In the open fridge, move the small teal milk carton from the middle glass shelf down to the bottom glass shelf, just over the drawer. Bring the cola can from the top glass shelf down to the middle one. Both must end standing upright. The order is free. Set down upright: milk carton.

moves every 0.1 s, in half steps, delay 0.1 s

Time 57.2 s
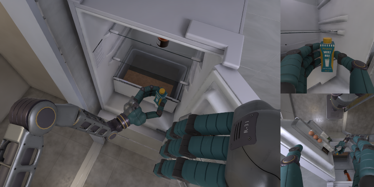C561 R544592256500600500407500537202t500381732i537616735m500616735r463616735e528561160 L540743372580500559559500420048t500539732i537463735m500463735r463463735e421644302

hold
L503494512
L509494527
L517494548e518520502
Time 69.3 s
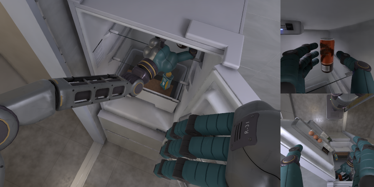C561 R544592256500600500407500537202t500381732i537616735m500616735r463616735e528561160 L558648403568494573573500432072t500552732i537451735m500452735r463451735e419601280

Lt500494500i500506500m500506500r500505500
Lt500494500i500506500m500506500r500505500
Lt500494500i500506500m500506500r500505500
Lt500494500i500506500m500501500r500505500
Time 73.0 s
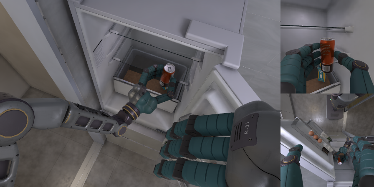C561 R544592256500600500407500537202t500381732i537616735m500616735r463616735e528561160 L543696379568494573573500432052t500542732i537462734m500461735r463461734e419613289

L524498571
L524498573
L524500573e526542515
L522500569
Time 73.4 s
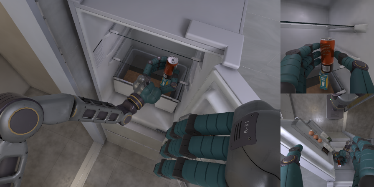C561 R544592256500600500407500537202t500381732i537616735m500616735r463616735e528561160 L549697393568494573573500432052t500542732i537462734m500461735r463461734e422620292

L518504558
L513508544
L505512525
L501512508
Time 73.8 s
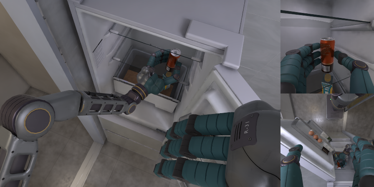C561 R544592256500600500407500537202t500381732i537616735m500616735r463616735e528561160 L554699405568494573573500432052t500542732i537462734m500461735r463461734e426628295

L496506500
hold
L496498498
hold
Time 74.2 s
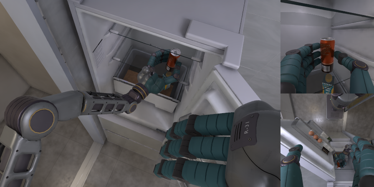C561 R544592256500600500407500537202t500381732i537616735m500616735r463616735e528561160 L554701407568494573573500432052t500542732i537462734m500461735r463461734e427630296

hold
Lt500494499i500503499m500504499r500503499
Lt500501500i500501500m500501500r500501500
Li500499500m500499500r500499500
Lt500501500i500498500m500498500r500498500
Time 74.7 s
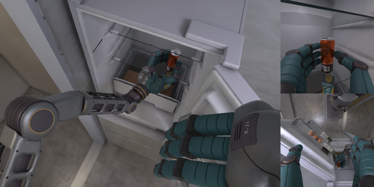C561 R544592256500600500407500537202t500381732i537616735m500616735r463616735e528561160 L554701407568494573573500432054t500543732i537461735m500461735r463461734e427630296

Lt500501500i500497500m500497500r500497500
L498498498t500502500i500497500m500497500r500497500
Lt500509500i500491500m500491500r500492500
Lt500514500i500487500m500487500r500487500
Lt500517500i500483500m500483500r500483500
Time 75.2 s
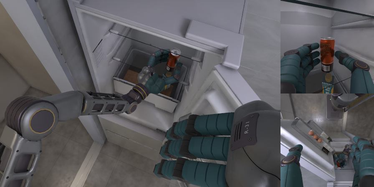C561 R544592256500600500407500537202t500381732i537616735m500616735r463616735e528561160 L554702407568494573573500432062t500546732i537456735m500456735r463456735e427630296

Lr500488500
hold
hold
hold
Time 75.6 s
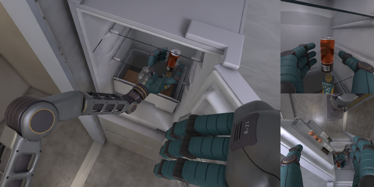C561 R544592256500600500407500537202t500381732i537616735m500616735r463616735e528561160 L554702407568494573573500432094t500562732i537440735m500440735r463440735e427630296

hold
L491496491
L478496477
L462494460
L446492444
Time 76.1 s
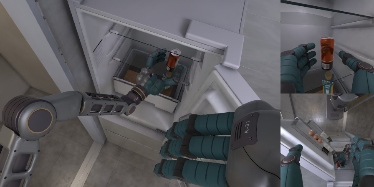C561 R544592256500600500407500537202t500381732i537616735m500616735r463616735e528561160 L552702404568494573573500432095t500563732i537440735m500439735r463440735e426629296

L435494430e465464490
L426496421e461462490
L425496415e457464489
L421496415e455468489
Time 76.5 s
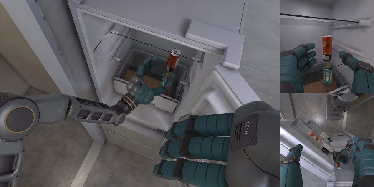C561 R544592256500600500407500537202t500381732i537616735m500616735r463616735e528561160 L538702390567495574574500433095t500563732i537440735m500439735r463440735e418620293

L421498417e457472489
L423496417
L430494422
L437496433
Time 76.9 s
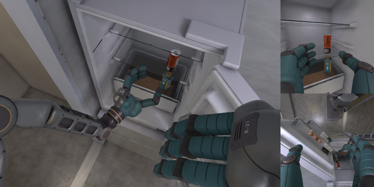C561 R544592256500600500407500537202t500381732i537616735m500616735r463616735e528561161 L523701373567495574574500433095t500563732i537440735m500439735r463440735e409611289

L451496448
L468498464
L480496480
hold
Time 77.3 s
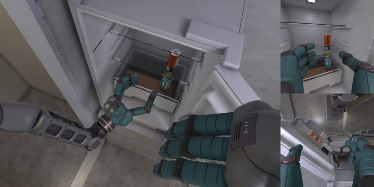C561 R544592256500600500407500537202t500381732i537616735m500616735r463616735e528561161 L514702363568495574574500432095t500563732i537440735m500439735r463440735e402608287

hold
hold
hold
L498496496
hold
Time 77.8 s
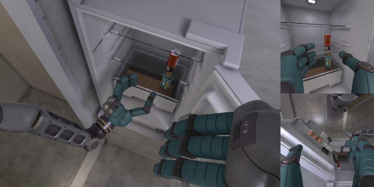C561 R544592256500600500407500537202t500381732i537616735m500616735r463616735e528561161 L513701363568494573573500432095t500563732i537440735m500439735r463440735e402608288

hold
L500496496
hold
hold
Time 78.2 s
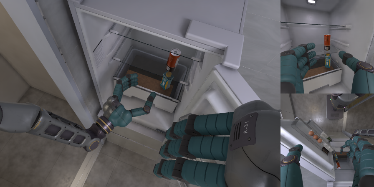C561 R544592256500600500407500537202t500381732i537616735m500616735r463616735e528561161 L513701363568494573573500432095t500563732i537440735m500439735r463440735e402608288

hold
hold
hold
hold
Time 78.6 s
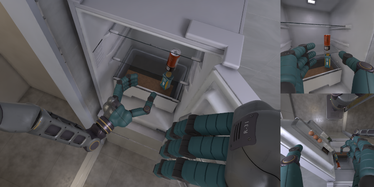C561 R544592256500600500407500537202t500381732i537616735m500616735r463616735e528561161 L513701363568494573573500432095t500563732i537440735m500439735r463440735e402608288

hold
hold
hold
hold
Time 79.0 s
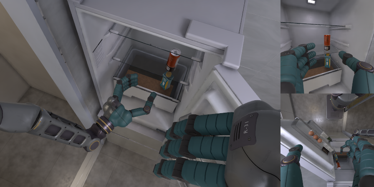C561 R544592256500600500407500537202t500381732i537616735m500616735r463616735e528561161 L513701363568494573573500432095t500563732i537440735m500439735r463440735e402608288

done
